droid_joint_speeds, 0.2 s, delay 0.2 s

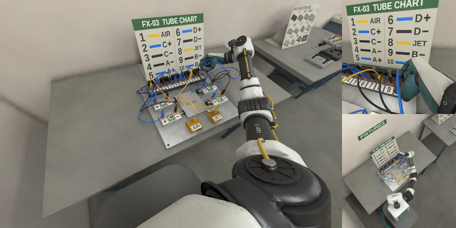R joints 51 53 64 84 -82 2, 581 -496 74, 5 65 -76, 100 -8 0, 2, tips 18 34 106, 18 57 108, 6 45 63, -10 43 56, -22 42 51. Torso joints 208. Base. Head -27 48. Camera 142 -41 487, 46 -30 -84, -45 -89 7

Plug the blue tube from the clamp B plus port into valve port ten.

[0.00, -0.02, -0.04, -0.02, 0.01, -0.05, 1.00, 0.000, 0.000, 0.000, 0.000, 0.000, 0.000, 0.000, 0.000, 0.000, 0.000, 0.000, 0.000, 0.000, 0.000, 0.000, 0.000, 0.000, 0.000, 0.00, 0.00, 0.00]
